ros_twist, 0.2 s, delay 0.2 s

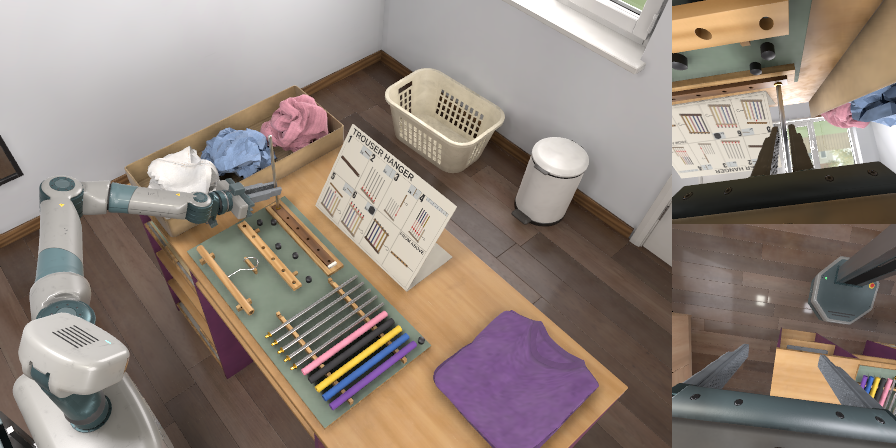R 332 -505 312, 0 0 -100, 0 100 0, 128. L 739 503 126, 94 -1 -34, 0 100 -1, 18. Base. Camera 143 -552 1442, 39 49 -78, 79 -62 0

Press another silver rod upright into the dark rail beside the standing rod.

right_twist: {linear: {x: 0.000, y: 0.000, z: 0.000}, angular: {x: 0.00, y: 0.00, z: 0.00}}
right_gripper: {position: 0.128}
left_twist: {linear: {x: -0.053, y: -0.003, z: 0.005}, angular: {x: 0.00, y: 0.00, z: 0.00}}
left_gripper: {position: 0.018}
cmd_vel: {linear: {x: 0.000, y: 0.000}, angular: {z: 0.00}}
